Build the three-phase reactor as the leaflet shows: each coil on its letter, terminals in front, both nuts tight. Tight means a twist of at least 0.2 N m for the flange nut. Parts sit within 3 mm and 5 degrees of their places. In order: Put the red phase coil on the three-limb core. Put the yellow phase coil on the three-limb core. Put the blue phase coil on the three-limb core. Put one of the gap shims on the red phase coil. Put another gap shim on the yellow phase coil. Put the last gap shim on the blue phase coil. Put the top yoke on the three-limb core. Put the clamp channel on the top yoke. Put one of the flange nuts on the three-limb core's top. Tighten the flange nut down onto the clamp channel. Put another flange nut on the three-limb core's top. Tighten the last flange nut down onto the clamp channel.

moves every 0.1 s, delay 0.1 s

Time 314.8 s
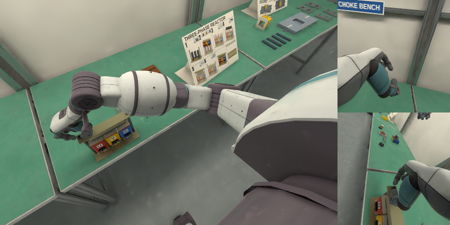C556 R415640317499600500401499490006t521539633i530575636m509556587e547619346 L303587303511567573584533457018t524469634i525414635m508446593e355541144

Rt492507500i506494500
Rt500507500i501493499
Rt505508499i496492498
Rt507508498i495492497
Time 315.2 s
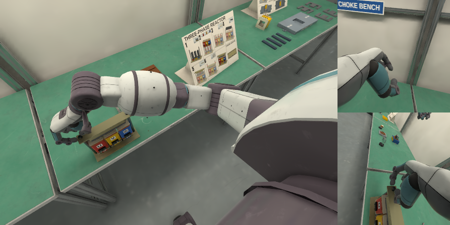C556 R415640317499600500401499490000t513547634i538567635m509556587e547619346 L303587303511567573584533457018t524469634i525414635m508446593e355541144

Rt507505498i496495498
Ri497496498
Rt508504497i496497497
Rt509505497i496497497
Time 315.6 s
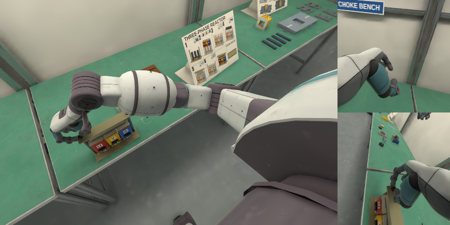C556 R415640317499600500401499490000t514546634i535566636m509556587e547618346 L303587303511567573584533457018t524469634i525414635m508446593e355541144

Rt509505497i495497497
Rt509506496i496496497
Rt508506496i496495497
Rt508507496i498495497
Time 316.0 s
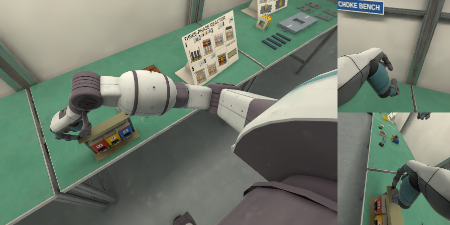C556 R415640317499600500401499490000t520544634i530570636m509556587e547618346 L303587303511567573584533457018t524469634i525414635m508446593e355541144

hold
Rt503499499i500502499
Rt501496499i499505499
Ri500505500
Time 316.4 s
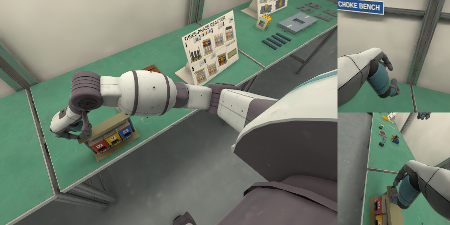C556 R415640317499600499401499490000t525543634i527570635m509556587e547619346 L303587303511567573584533457018t524469634i525414635m508446593e355541144

R500500500t495497499i503504500
Rt491501500i509499500
Rt488505500i511495500
Rt490507500i508494500
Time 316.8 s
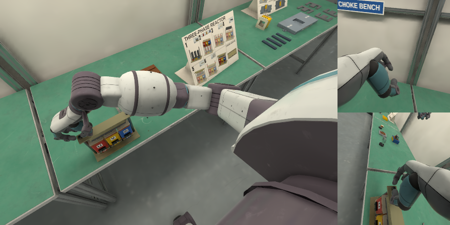C556 R415640317499600500401499490005t519540633i533574635m509556587e547619346 L303587303511567573584533457018t524469634i525414635m508446593e355541144

Rt496507500i502494500
Rt503508499i497493498
Rt507508498i495492497
Rt507505499i496494498
